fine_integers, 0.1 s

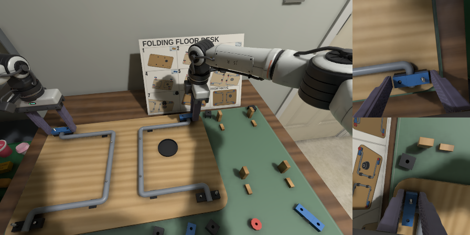R 593 -149 48, 0 0 -100, -100 0 0, 29. L 590 357 48, 0 0 -100, 0 100 0, 76. Base. Camera 148 -11 538, 66 -10 -74, -14 -99 0
59278,-14892,4839,-22199,22229,-11,2926,59033,35742,4835,-7,-31403,-66,7580,0,0,0

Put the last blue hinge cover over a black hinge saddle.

59280,-14893,6054,-22193,22231,-8,2926,59036,35746,6666,-7,-31397,1,7580,-17,-3,-3
